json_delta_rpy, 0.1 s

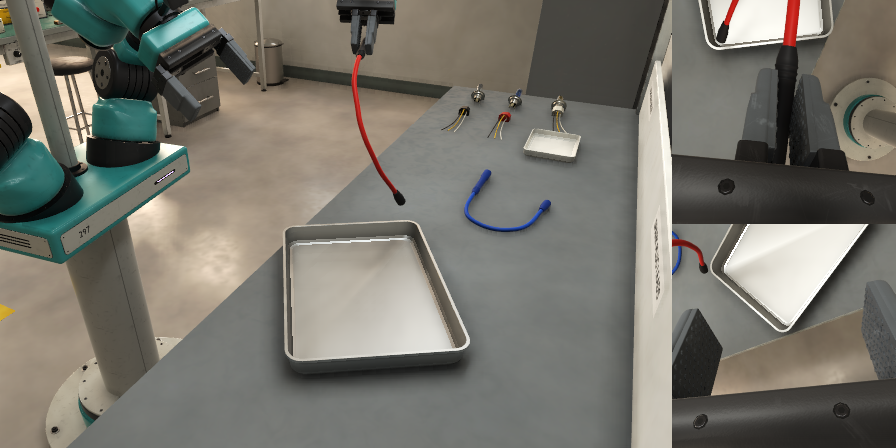R 587 -264 315, 73 -5 -69, -31 -91 -26, 94. L 713 -4 332, 10 -63 -77, -99 -16 0, 12. Camera 984 -888 528, -29 81 -51, 94 34 0

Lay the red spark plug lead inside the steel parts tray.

{"left": {"position": {"x": -0.1, "y": -22.7, "z": -1.8}, "rotation": {"roll": -0.1, "pitch": 0.0, "yaw": 0.9}, "grip": 0.00}}
